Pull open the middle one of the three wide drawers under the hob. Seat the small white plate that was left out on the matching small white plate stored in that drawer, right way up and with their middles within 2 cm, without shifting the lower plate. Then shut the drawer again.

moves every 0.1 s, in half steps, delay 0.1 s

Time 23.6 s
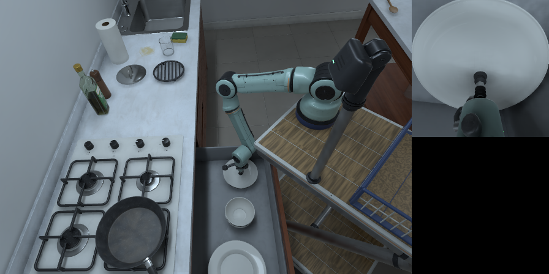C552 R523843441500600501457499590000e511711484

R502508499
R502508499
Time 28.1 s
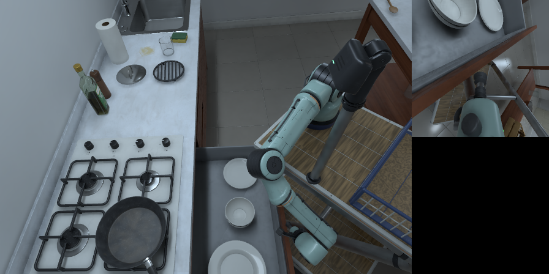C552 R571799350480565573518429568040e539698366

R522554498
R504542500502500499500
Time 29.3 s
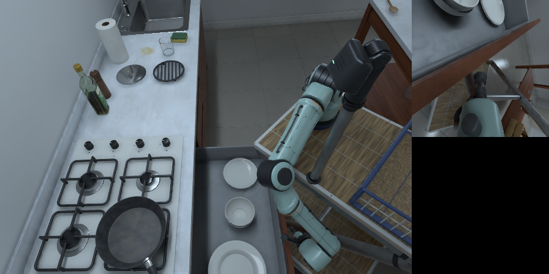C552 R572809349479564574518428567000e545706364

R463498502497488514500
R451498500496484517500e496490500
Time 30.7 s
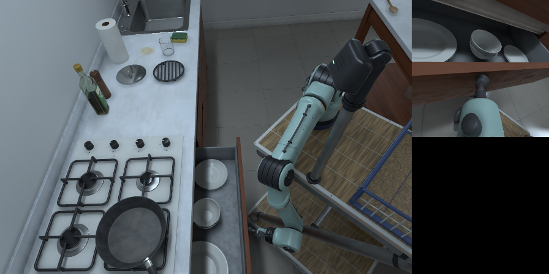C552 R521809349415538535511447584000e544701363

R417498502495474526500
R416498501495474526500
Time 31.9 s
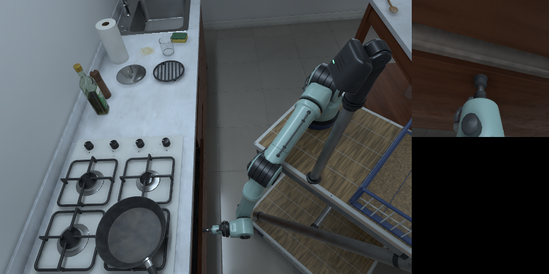C552 R469809350400505500498454589000e537716374

R479498501
R477498500
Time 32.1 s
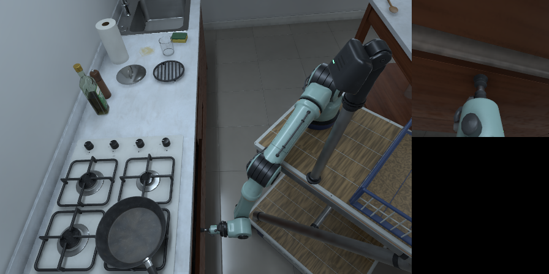C552 R467809350400505500498454589000e537716375

R479498501
R482498502
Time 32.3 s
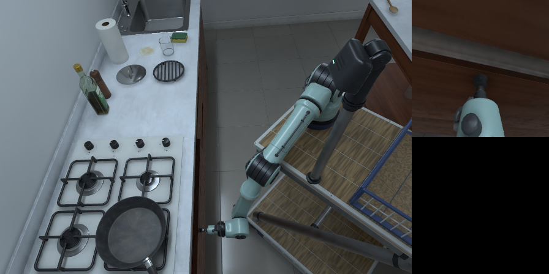C552 R465809350400505500498454589000e536717375

R488498500
R498498501
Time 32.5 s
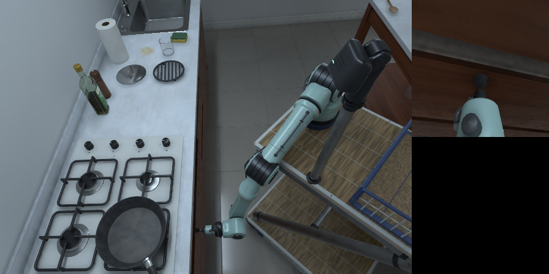C552 R462809350400505500498454589000e536718377

hold
hold
R503498501500500500530
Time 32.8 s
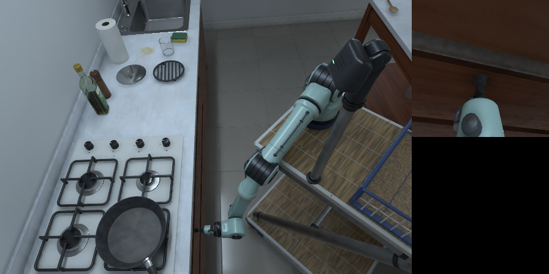C552 R461809350400505500498454589000e535718377

hold
hold
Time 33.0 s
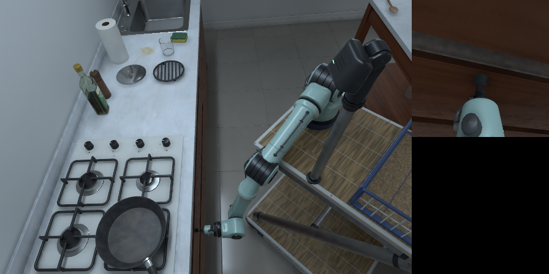C552 R461809350400505500498454589000e536718377

R503498501
hold
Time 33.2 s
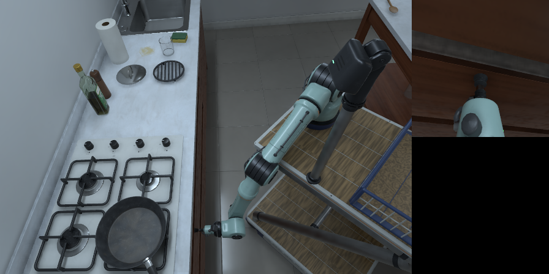C552 R461809350400505500498454589040e536718377

hold
R504498500
R513498502
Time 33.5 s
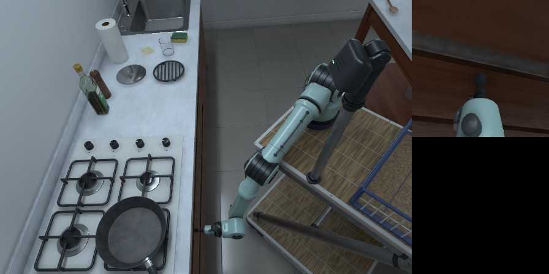C552 R462809350400505500498454589040e536718376

R529494501501500497500
R549488500499500491500e497460483
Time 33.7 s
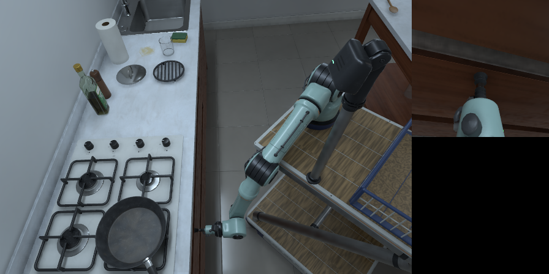C552 R463809350400505500498454589040e536717376

R558478499499500484500
R556466498500502474500
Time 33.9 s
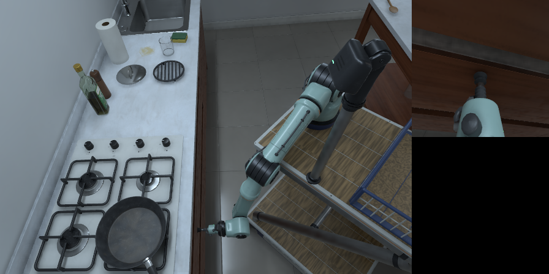C552 R468808350400508500496454589040e536713374

R551458499501502467500
R550456502499500465500
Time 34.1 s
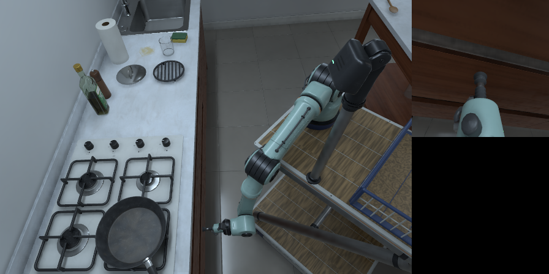C552 R474804350402518501492455589040e534704372

R548458501501500467500
R539464499499500472500
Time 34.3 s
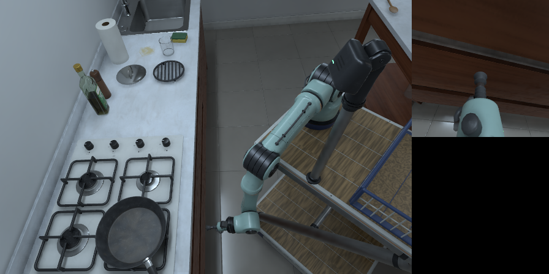C552 R479800350405531500486456589040e532692371

R529474501499500479500
R519482500500500486500
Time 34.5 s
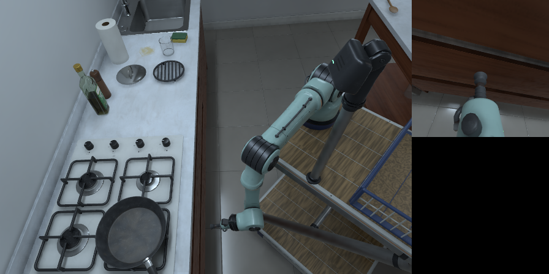C552 R484796350409541500481458589040e531683371

R510490501
R504496500501502497500
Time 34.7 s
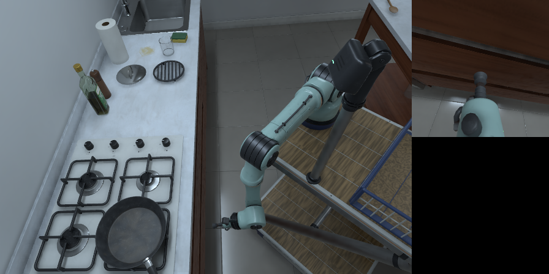C552 R486794350411546500479459589040e530679372

hold
hold
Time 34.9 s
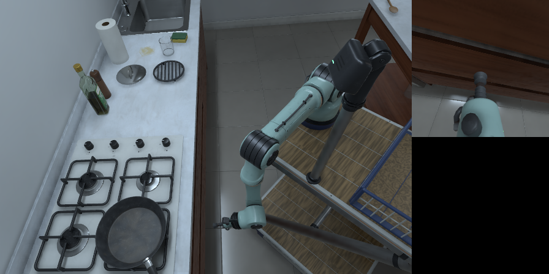C552 R486794350412547501479459589040e530678372

hold
hold
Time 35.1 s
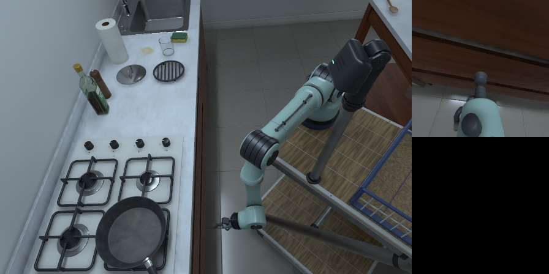C552 R486794350412547501479459589040e530678372

hold
hold
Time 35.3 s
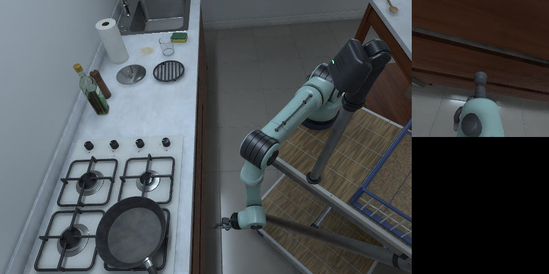C552 R486794350412547501479459589040e530678372

hold
hold
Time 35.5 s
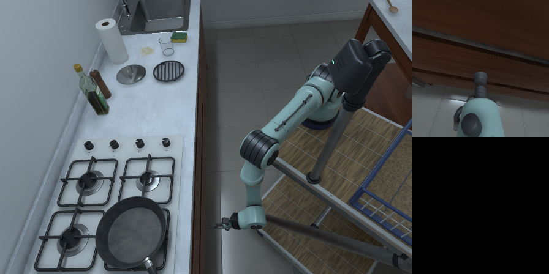C552 R486794350412547501479459589040e530678372

hold
hold
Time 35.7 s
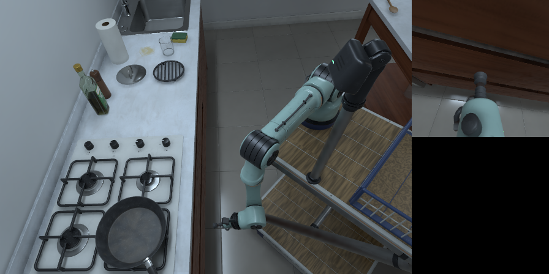C552 R486794350412547501479459589040e530678372

done
